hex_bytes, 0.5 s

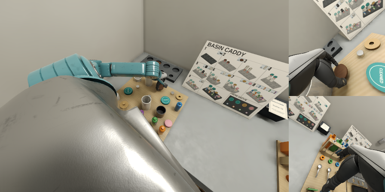R 536 337 -155, 1 100 0, 83 -1 56, 96, tips 15 -12 123, 21 106 124, 4 106 125. L 107 497 428, 0 100 0, -59 0 -81, 32, tips 15 -14 124, 15 -76 125, 6 -44 66. Base. Camera 538, 0 82 57, 100 0 0

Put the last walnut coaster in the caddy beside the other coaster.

8008008008008008000008008008008008008008008008006F37054448057FF7C7D2C800800800800800800800800800800800800
